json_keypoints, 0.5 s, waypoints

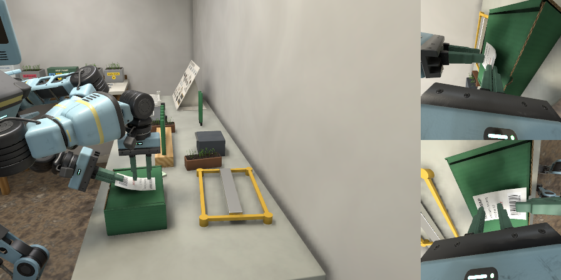R 623 -9 896, -1 0 -100, -97 -26 1, 28. L 556 -18 884, 87 24 -42, -41 -12 -91, 0. Base. Camera 876 -781 1307, -7 93 -36, 100 8 0
{"right": {"points": [623.8, -8.5, 1016.0, 645.9, -2.4, 895.8, 599.5, -14.9, 896.3]}, "left": {"points": [451.6, -47.6, 934.7, 552.3, -19.6, 874.9, 560.5, -17.3, 893.0]}, "base": [0.0, 0.0, 0.000]}

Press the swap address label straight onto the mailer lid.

{"right": {"points": [621.5, 1.6, 983.0, 643.7, 7.9, 862.8, 597.3, -4.7, 863.2]}, "left": {"points": [450.7, -47.1, 931.4, 551.6, -19.2, 871.9, 559.6, -16.9, 890.1]}, "base": [0.0, -0.2, 0.000]}
